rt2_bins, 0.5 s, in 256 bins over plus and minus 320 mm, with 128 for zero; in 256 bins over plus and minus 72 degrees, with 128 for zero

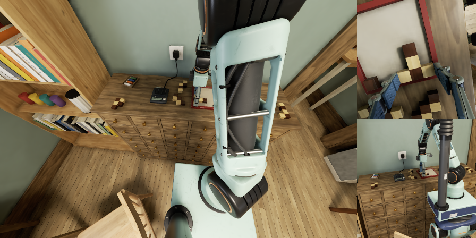R 471 87 39, 0 0 -100, -100 0 0, 76. Base. Head 6 57. Camera -10 142 547, 54 5 -84, 10 -100 0

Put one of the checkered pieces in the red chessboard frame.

0 128 128 128 128 128 128 87 128 128 128 128 128
